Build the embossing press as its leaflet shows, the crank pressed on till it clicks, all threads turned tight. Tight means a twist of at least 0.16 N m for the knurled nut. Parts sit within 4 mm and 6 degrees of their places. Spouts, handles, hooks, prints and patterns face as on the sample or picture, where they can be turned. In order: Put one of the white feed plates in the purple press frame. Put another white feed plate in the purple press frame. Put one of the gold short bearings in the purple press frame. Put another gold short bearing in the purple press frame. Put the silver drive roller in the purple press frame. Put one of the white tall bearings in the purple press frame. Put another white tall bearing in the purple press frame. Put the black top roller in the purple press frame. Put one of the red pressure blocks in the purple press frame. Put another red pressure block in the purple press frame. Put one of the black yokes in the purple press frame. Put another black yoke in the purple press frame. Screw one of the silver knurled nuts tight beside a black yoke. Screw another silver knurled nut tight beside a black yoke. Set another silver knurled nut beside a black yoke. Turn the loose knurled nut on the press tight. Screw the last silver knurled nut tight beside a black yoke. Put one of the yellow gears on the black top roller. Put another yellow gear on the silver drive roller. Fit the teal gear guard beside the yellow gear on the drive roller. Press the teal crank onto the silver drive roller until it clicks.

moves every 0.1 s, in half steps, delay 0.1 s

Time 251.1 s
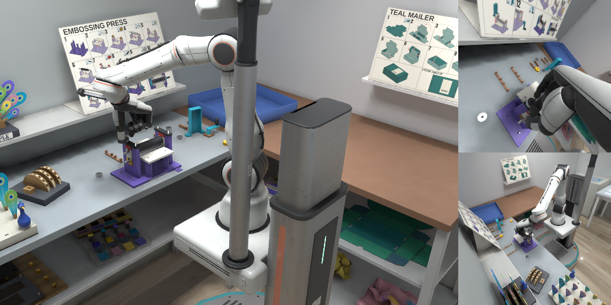C527 R420695635500600500530500595013t522541656i525589656m509561606r486557593l470555584e506594570

R476500495
R485498461t502507498
R505498467t500503499
R525498497t499500500
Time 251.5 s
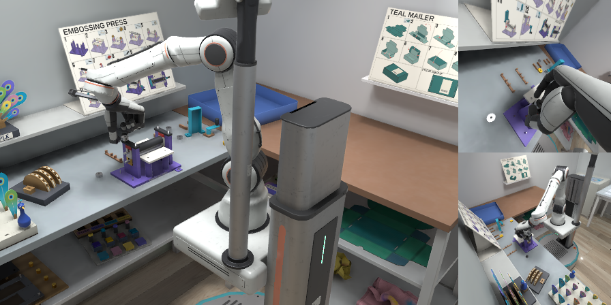C527 R415695634501600500530500595009t525545655i525589657m509561606r486557593l470555584e502594571

R528500509t499499500i500497498
R519498507t499501500
R509500505t500504500
R504502505t500499500
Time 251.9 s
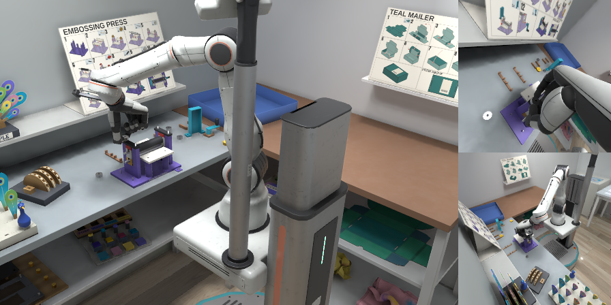C527 R418695634500600500530500595009t525545655i525590657m509561606r486557593l470555584e505594570

Rt500506497i501493497m500500498r500500498l500501499
R502500504t501513494i502487494m500499495r500500496l501500496
Rt502518492i503484492r500500496l501501496
Rm500500495r500500496l501501496
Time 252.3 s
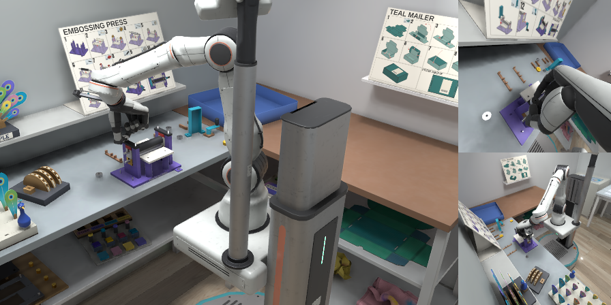C527 R418695634500600500530500595007t524545654i525587655m509561603r486557591l470556583e505594570

R503498503500502500500t502518493m500500495r500500496l501501496
R502498504500518500500i503485494m500500495r500501496
R502498504501538502500m500500496r500501496l500501497
R502498504501556502500t502518492m500500496r500501496l500501497
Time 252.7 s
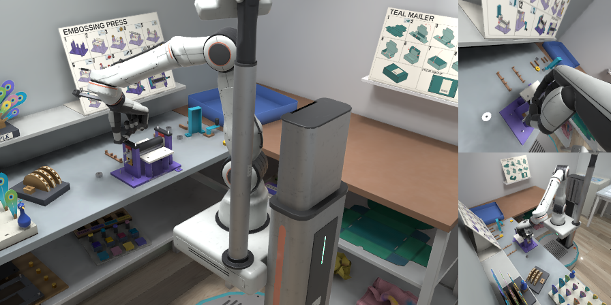C527 R418695634500600500536500593006t524546654i526586655m509561596r486557586l470557577e503594571

R503498503498570501500t503518492i502486493m500500496r499501496l500501497
R501498502497576499500
R501498502497574499500m500502498r499502498l500501498
R501498502497576499500
